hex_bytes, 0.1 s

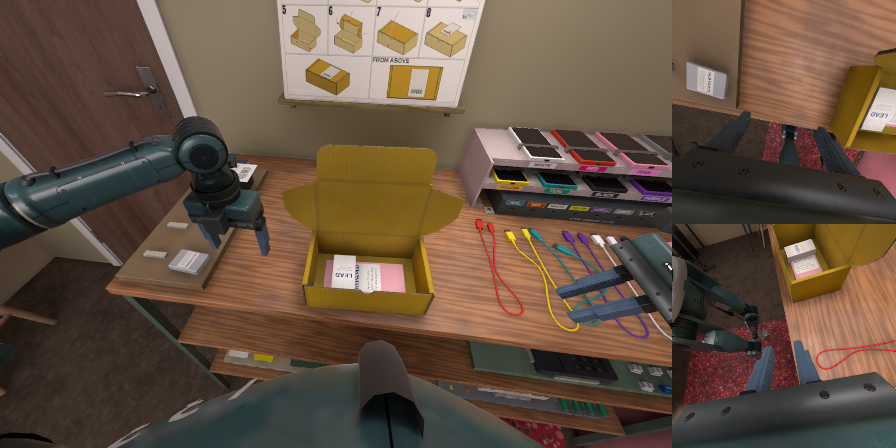R 349 360 195, -64 76 9, 13 -1 99, 28. L -183 390 333, 0 100 0, 99 0 -16, 89. Base. Head 8 45. Camera 519, 0 71 71, 100 0 0

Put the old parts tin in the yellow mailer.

800800800800800800BF781F6E880A8047F38272FF800800800800800
